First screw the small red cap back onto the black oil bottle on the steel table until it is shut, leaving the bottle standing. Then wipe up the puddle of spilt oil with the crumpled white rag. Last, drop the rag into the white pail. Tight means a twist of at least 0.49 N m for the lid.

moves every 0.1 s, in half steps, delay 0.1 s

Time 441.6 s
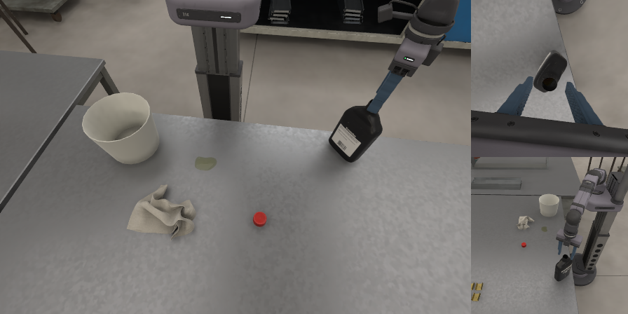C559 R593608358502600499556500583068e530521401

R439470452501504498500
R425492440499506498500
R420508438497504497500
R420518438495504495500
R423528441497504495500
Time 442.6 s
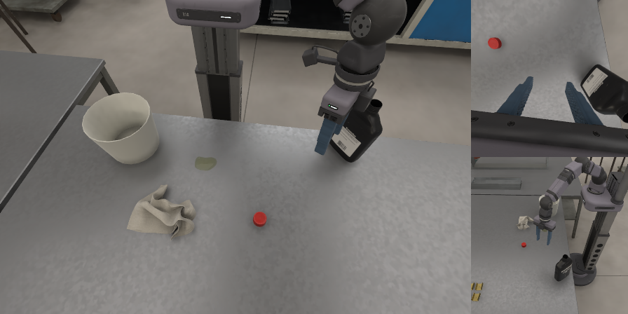C559 R555616328508599494563500578068e511509388

R433560448497504497500
R435560449495504496500
R435558449495504496500
R433558448497504497500
R434560446497504497500
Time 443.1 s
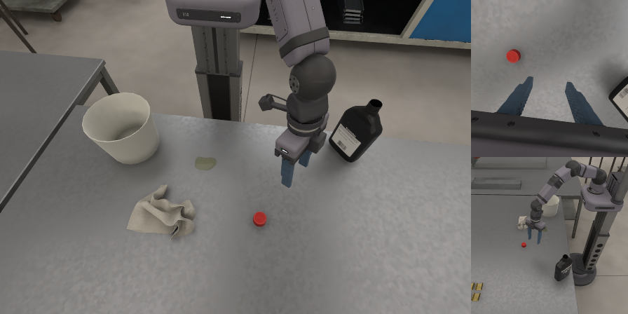C559 R537633313511599490566500575068e503518378

R435560449495504496500
R433560448495504496500
R437556449495504496500
R447546460497502497500
R462534471
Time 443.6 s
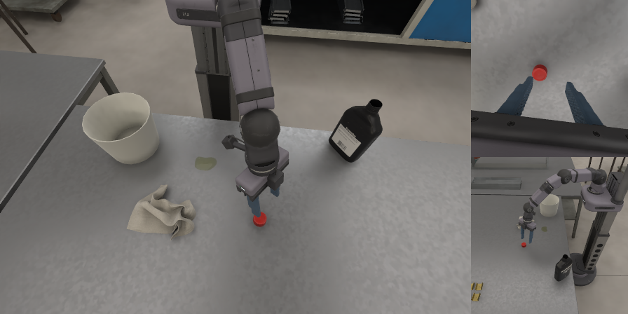C559 R519649299514598487568500573068e493535370

R481516484498500499500
R495504496
hold
R500500500
R501504498500500500495
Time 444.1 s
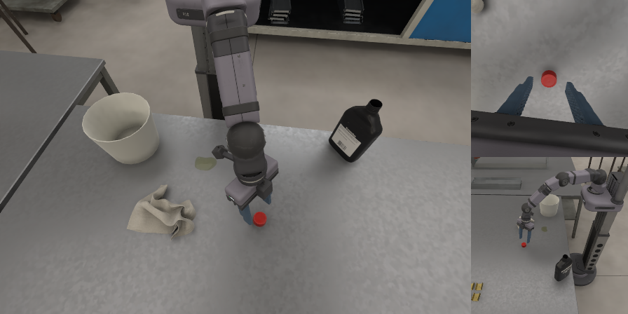C559 R515652296515598486568500573068e490541368

R504518495
R508532492500500500496
R509542490
R509544490
R508540494
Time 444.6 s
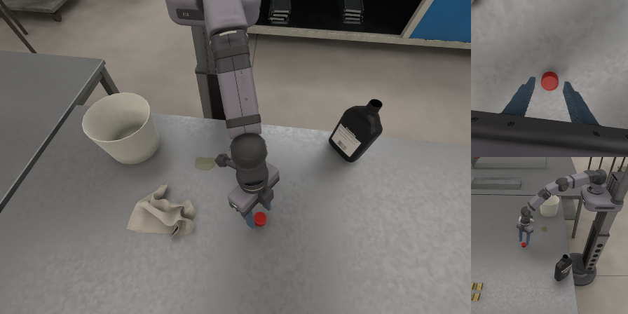C559 R517660295515598487568500573059e490549368

R505532495
R503518497
R501506498498500499497
hold
R500500500500500500460
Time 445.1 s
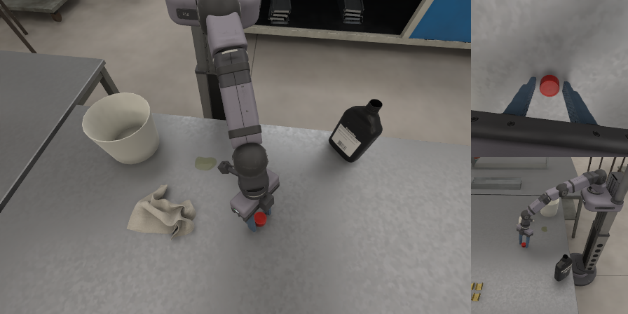C559 R518665294515598486568500573056e490560369

R500500500500500500460
R500500500500500500490
R500500500500500500490
R500500500500500500490
hold
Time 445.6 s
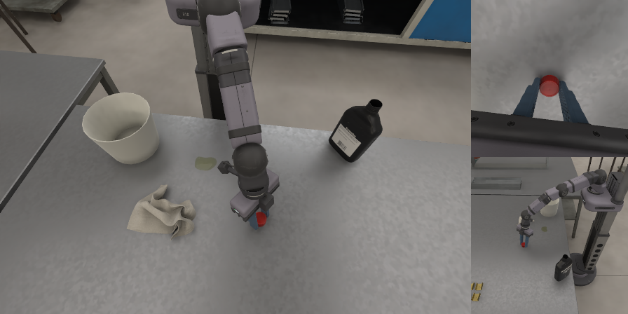C559 R518665294515598486568500573039e490560369

hold
hold
hold
R497476503
R499450510500498500500
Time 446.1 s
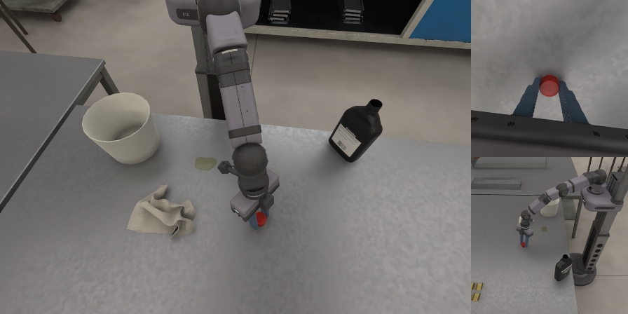C559 R518665294515598486568500573039e490560369

R520434526500486500500
R543432545502474501500
R560432554502468501500
R567436558502464501500
R569440559502460501500
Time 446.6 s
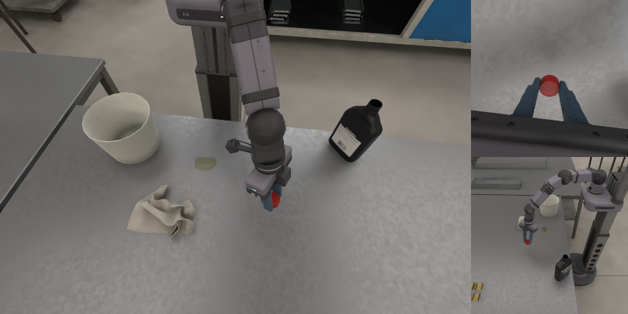C559 R527647304518598489552500585039e494535370

R571440559502460501500
R571440559502462501500
R569440557500462500500
R569438557501460498500
R569438559502460499500
